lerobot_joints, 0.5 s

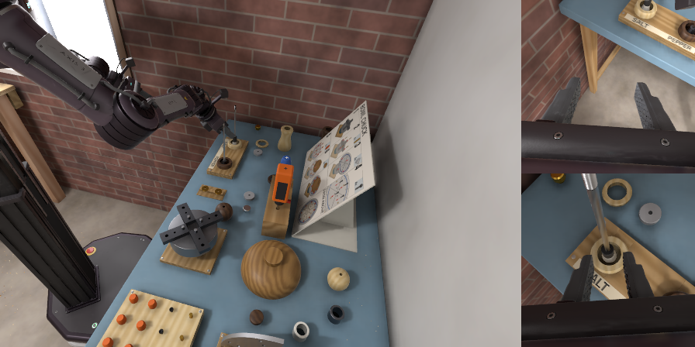R joints 38 15 -75 71 -8 -53 78, 580 4 89, 61 6 -79, 9 -100 -1, 32. L joints -39 32 -28 126 23 -32 12, 354 148 158, 73 -15 -67, -20 -98 0, 60. Torso joints 946. Base. Camera 267 -805 680, 37 64 -67, 90 -44 8
{"right_j1.pos": 37.9, "right_j2.pos": 15.4, "right_j3.pos": -74.6, "right_j4.pos": 71.2, "right_j5.pos": -8.0, "right_j6.pos": -52.6, "right_j7.pos": 77.9, "right_grip.pos": 29, "left_j1.pos": -38.9, "left_j2.pos": 32.5, "left_j3.pos": -28.1, "left_j4.pos": 126.0, "left_j5.pos": 22.6, "left_j6.pos": -32.3, "left_j7.pos": 11.9, "left_grip.pos": 54, "t1.pos": 945.8, "forward.pos": 0.0, "left.pos": 0.0, "turn_left.pos": 0.0}

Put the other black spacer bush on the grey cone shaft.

{"right_j1.pos": 31.5, "right_j2.pos": 26.3, "right_j3.pos": -64.7, "right_j4.pos": 98.3, "right_j5.pos": -14.8, "right_j6.pos": -71.6, "right_j7.pos": 82.5, "right_grip.pos": 24, "left_j1.pos": -38.9, "left_j2.pos": 32.5, "left_j3.pos": -28.1, "left_j4.pos": 126.0, "left_j5.pos": 22.6, "left_j6.pos": -32.4, "left_j7.pos": 11.9, "left_grip.pos": 54, "t1.pos": 945.6, "forward.pos": -0.1, "left.pos": 0.0, "turn_left.pos": 0.0}
